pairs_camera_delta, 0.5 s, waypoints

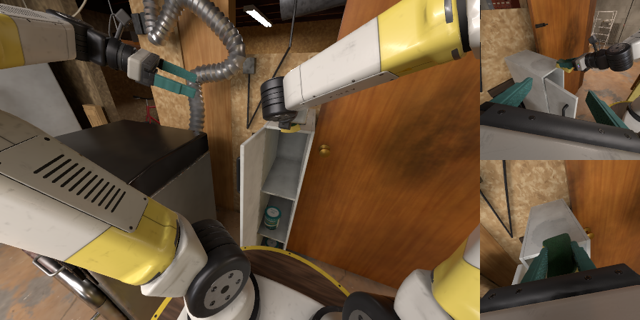R 190 -145 585, 41 -6 91, 89 23 -39, 46. L -140 -220 466, 89 20 41, 17 69 -71, 110. Camera 1426, 0 -86 -51

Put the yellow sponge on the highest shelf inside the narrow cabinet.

R: position x=-1 y=+13 z=+7 rotation rx=-0.2 ry=-0.4 rz=-0.2 grip=-1 | L: position x=+0 y=+0 z=+0 rotation rx=+0.1 ry=-0.1 rz=+0.0
